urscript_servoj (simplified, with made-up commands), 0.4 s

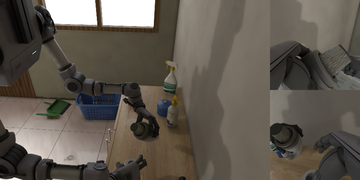R joints 4 9 85 77 -59 -18, 488 -121 199, -7 84 -54, 97 19 18, 88, tips 15 -5 124, 25 98 125, 5 99 125, -11 40 66, -27 38 59. L joints 18 -2 73 74 -65 -35, 540 13 234, -11 -82 -56, -84 38 -39, 80, tips 8 0 125, 25 -99 126, 5 -92 126, -15 -93 122, -38 -92 108. Torso joints 677. Base. Camera 548 -713 956, -6 83 -55, 100 7 1
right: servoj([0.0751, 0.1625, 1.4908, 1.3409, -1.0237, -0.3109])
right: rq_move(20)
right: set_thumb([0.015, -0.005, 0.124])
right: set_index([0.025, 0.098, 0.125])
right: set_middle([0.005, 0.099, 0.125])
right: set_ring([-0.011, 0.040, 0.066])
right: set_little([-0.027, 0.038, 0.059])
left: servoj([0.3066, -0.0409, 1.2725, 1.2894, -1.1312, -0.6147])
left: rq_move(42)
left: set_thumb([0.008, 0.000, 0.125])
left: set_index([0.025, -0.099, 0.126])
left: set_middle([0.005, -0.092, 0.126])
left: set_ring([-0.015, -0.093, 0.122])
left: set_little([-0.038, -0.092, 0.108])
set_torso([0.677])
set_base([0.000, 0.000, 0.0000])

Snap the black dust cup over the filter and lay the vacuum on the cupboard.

right: servoj([0.1896, 0.1409, 1.2427, 1.2174, -1.0445, -0.2847])
right: rq_move(21)
right: set_thumb([0.015, -0.004, 0.124])
left: servoj([0.3067, -0.0411, 1.2748, 1.2862, -1.1321, -0.6137])
left: rq_move(81)
left: set_thumb([0.011, -0.032, 0.126])
left: set_index([0.024, -0.082, 0.129])
left: set_middle([0.005, -0.081, 0.124])
left: set_ring([-0.014, -0.088, 0.122])
left: set_little([-0.037, -0.092, 0.108])
